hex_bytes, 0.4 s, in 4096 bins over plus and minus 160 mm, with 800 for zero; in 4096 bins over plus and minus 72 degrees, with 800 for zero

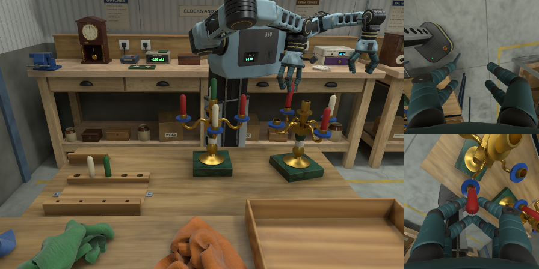R 327 286 1064, -12 98 -15, -68 -19 -71, 14, tips 18 -14 131, 19 16 131, -19 7 127, -19 -5 127. L 718 263 1291, 0 100 0, 99 0 -14, 52, tips 19 34 131, 19 -34 131, -19 -34 131, -19 34 131. Base. Camera 574, 0 42 91, 100 -1 0

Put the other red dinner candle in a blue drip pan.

8027FD8238488067FCFFF800800800800800800800800800800800800800800800800800800888800800800800800800800800800800800800800800800
